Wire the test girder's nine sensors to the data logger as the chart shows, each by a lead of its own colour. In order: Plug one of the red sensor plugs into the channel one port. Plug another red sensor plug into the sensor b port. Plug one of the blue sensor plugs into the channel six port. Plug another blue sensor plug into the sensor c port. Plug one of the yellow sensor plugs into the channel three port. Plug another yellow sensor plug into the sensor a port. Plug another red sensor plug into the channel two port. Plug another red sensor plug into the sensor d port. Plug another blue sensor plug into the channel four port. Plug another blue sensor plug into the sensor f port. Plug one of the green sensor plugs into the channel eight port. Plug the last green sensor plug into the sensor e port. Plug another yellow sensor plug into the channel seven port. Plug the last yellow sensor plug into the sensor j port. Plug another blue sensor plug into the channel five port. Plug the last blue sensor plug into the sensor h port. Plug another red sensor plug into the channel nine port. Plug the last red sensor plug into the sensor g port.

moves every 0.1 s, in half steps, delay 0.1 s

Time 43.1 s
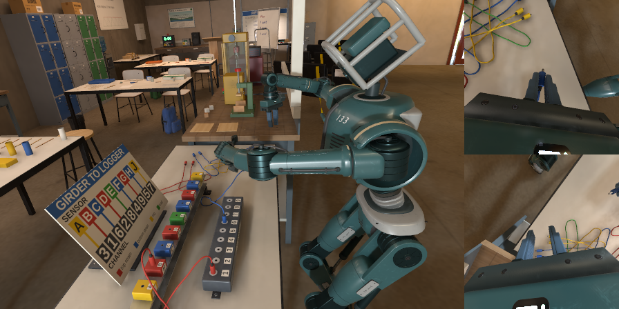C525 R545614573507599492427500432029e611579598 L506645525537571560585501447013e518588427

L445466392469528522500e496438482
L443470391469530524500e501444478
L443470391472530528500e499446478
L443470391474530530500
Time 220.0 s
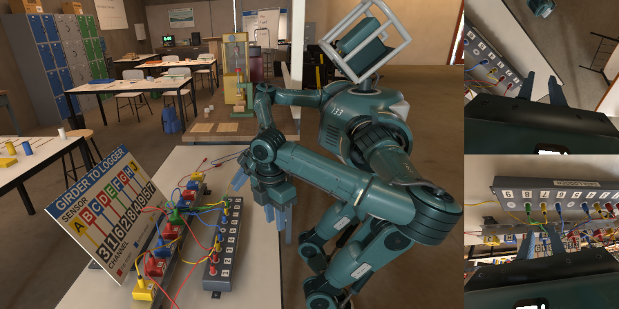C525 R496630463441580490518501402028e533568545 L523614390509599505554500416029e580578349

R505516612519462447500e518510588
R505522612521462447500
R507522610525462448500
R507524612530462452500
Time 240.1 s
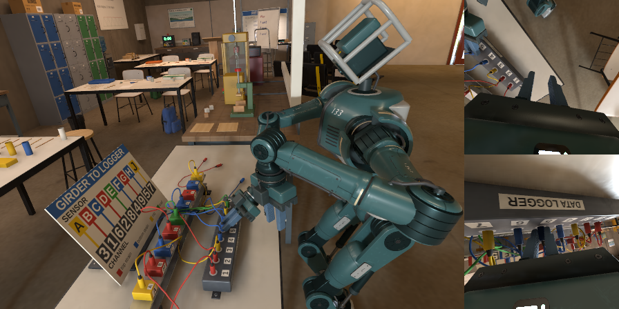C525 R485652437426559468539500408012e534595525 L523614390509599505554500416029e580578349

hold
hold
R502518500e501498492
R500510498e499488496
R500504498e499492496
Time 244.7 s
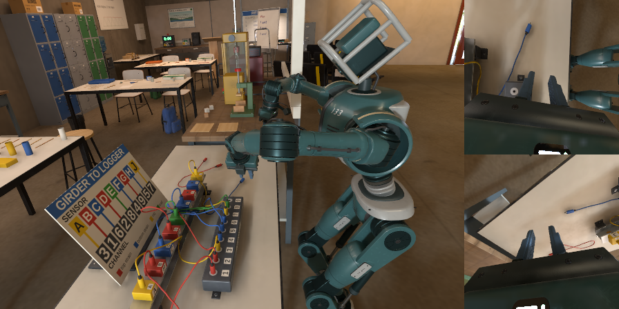C525 R533617550484598508454499411028e583574612 L508636490514586548596499473029e524562400

R545492619487528480500 L482546620516476500500
R542492615487528482500 L485556597512480500500
R539494608488526484500 L490562562508488501500
R529494581490520487500 L494552529504494501500
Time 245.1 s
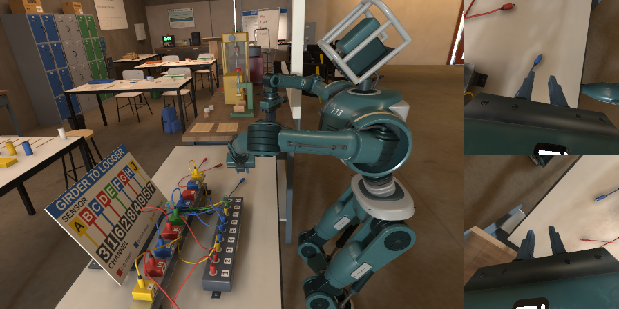C525 R543615579501600498434499425028e606578617 L504646518505580560600499493029e518568420

R516496546495512493500 L497532508e498512518
R507498519 L496514503e499504510
R501500506500502500500 Le500500502
L500500498
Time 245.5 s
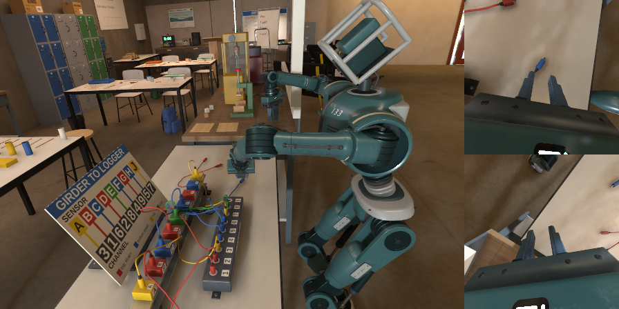C525 R548614591507599492427500432028e614579617 L504654522503579562600500495029e518573426

hold
hold
hold
hold
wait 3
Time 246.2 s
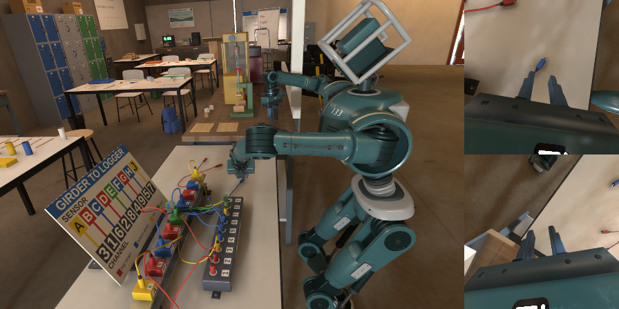C525 R548614591506600492427500432028e614579617 L504654522503579562600500495029e518573425

L499506508500502500500
L498512518500506500500
L498524533500512500500
L498532545500514500500
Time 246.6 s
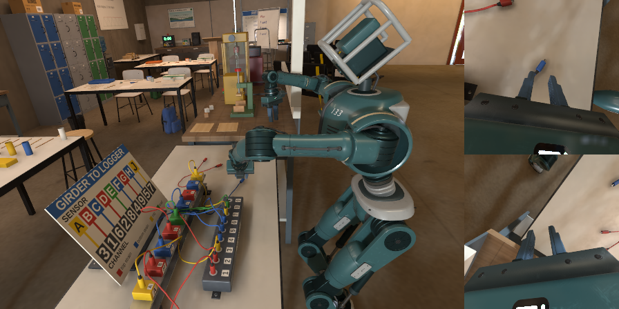C525 R548614591506600492427500432028e614579617 L503656525505579561600500492029e517575427

L499538540500512500500
L500536530502508500500
L498528516502504500500
L499520506
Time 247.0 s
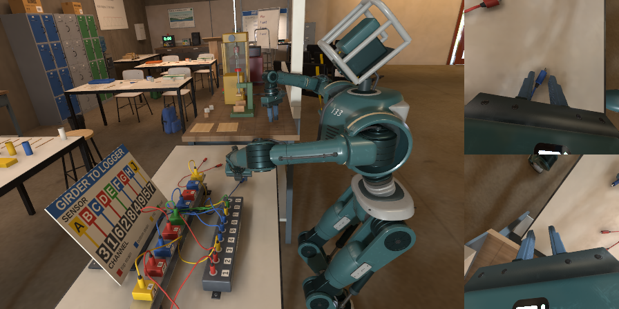C525 R548614591506600493427500432028e614579617 L503664532510579561599500484029e518587434

L500512502
hold
L500504500
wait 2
L500504500498500500471
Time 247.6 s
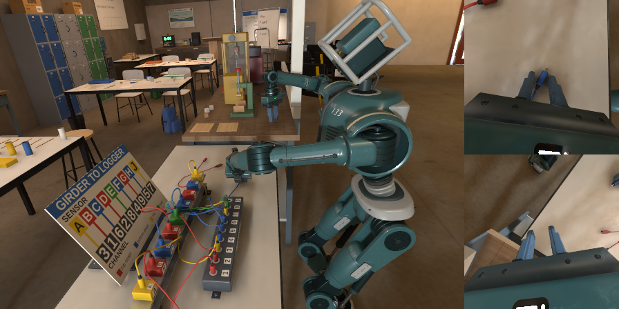C525 R548614591506600493427500432028e614579617 L503666533510578561599500484029e518590435

hold
hold
hold
hold
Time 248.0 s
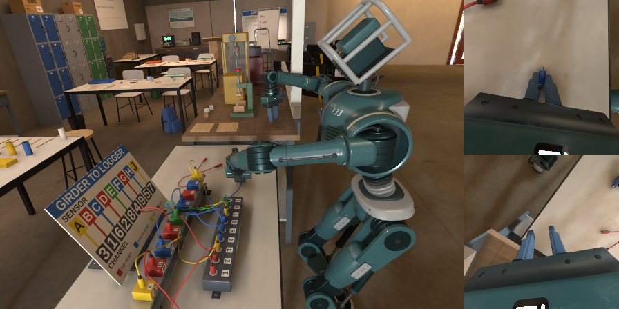C525 R548614591506600492427500432028e614579617 L503666533510579561599500484013e518589436

hold
L499494496
L499476490
L496444482500502500500
L492410471496506501500
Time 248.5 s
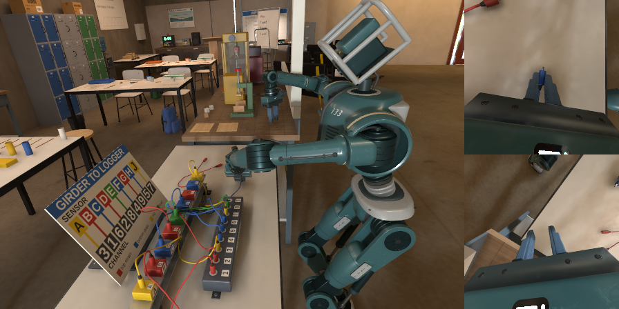C525 R548614591506600492427500432028e614579617 L503662531510579561599500484013e518587434

L485390464490512501500
L479384465482520504500e504422487
L473386467475530507500
L466390472469538510500
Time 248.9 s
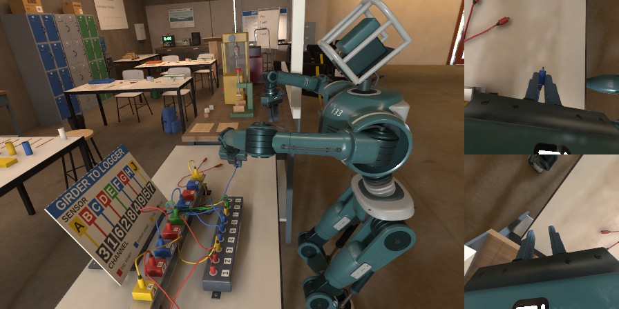C525 R548614591506600492427500432028e614579617 L499638524514585551596501472013e518573429

L460404471464544515500
L455420468459552522500
L453440466457556528500
L449460465460558534500
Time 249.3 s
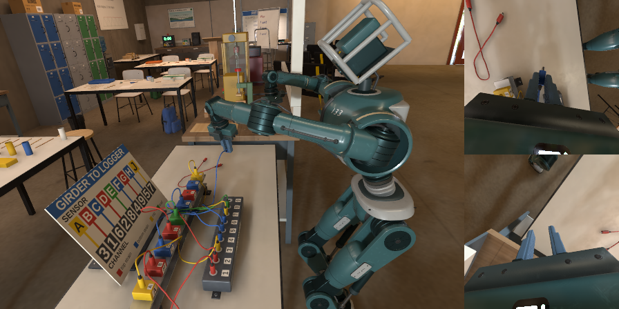C525 R548614591506600493427500432028e614579617 L490618517514597520580501440013e521561441

L444478461463560539500
L442486461467560543500
L442488461474560546500
L442488461478560549500e509452460
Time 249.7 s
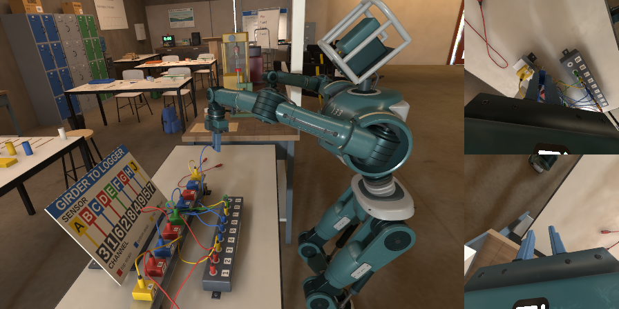C525 R548614591506600492427500432028e614579617 L478613509487599494546500411013e526556450

L440488462485558553500
L440488462491558554500
L440492462497558553500
L441498464503558552500
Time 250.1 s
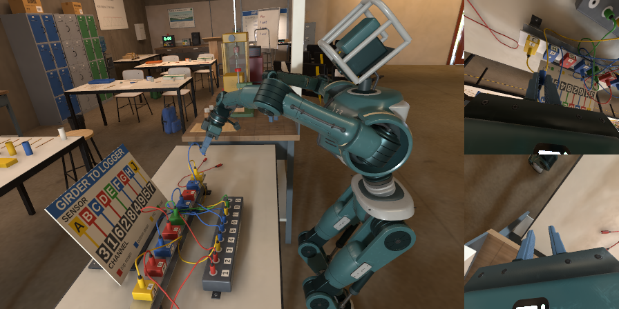C525 R548614591506600492427500432028e614579617 L464611500446584499502500400013e527546439

L447526469508554545500e486522409
L459568477509544535500e471566421
L474590487507528523500
L489586495504512512500
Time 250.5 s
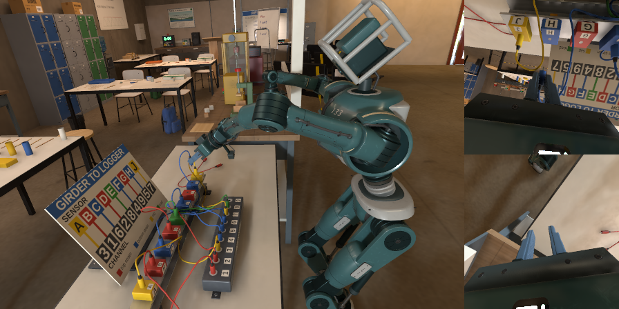C525 R548614591506600492427500432028e614579617 L454621494428564526465500406013e524550420

L498562500
L500532500
L500512500
hold
